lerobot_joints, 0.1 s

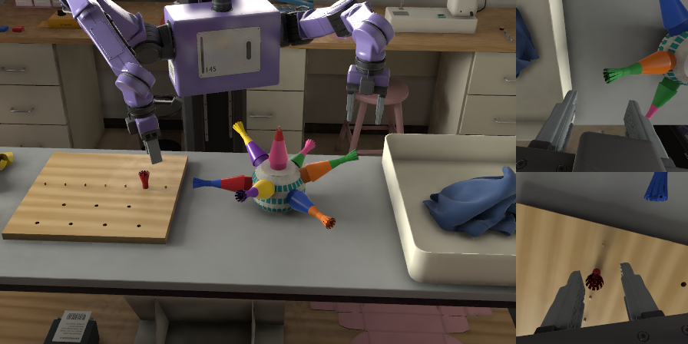R joints 156 38 12 108 -19 -70 123, 472 -296 132, -2 13 -99, 100 8 -1, 44. L joints 116 13 62 35 79 123 126, 653 204 255, 0 0 -100, -51 -86 0, 58. Torso joints 627. Base. Camera 1866 -440 940, -81 25 -53, 29 96 0
{"right_j1.pos": 156.4, "right_j2.pos": 38.0, "right_j3.pos": 11.7, "right_j4.pos": 107.8, "right_j5.pos": -18.9, "right_j6.pos": -69.9, "right_j7.pos": 123.4, "right_grip.pos": 46, "left_j1.pos": 115.9, "left_j2.pos": 13.1, "left_j3.pos": 62.5, "left_j4.pos": 35.5, "left_j5.pos": 78.9, "left_j6.pos": 123.0, "left_j7.pos": 125.6, "left_grip.pos": 62, "t1.pos": 626.7, "forward.pos": 0.0, "left.pos": 0.0, "turn_left.pos": 0.0}

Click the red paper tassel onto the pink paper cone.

{"right_j1.pos": 160.5, "right_j2.pos": 30.8, "right_j3.pos": 9.5, "right_j4.pos": 113.7, "right_j5.pos": -26.5, "right_j6.pos": -68.0, "right_j7.pos": 128.3, "right_grip.pos": 46, "left_j1.pos": 116.0, "left_j2.pos": 13.0, "left_j3.pos": 62.5, "left_j4.pos": 35.6, "left_j5.pos": 78.9, "left_j6.pos": 122.9, "left_j7.pos": 125.9, "left_grip.pos": 62, "t1.pos": 626.8, "forward.pos": 0.0, "left.pos": 0.0, "turn_left.pos": 0.0}
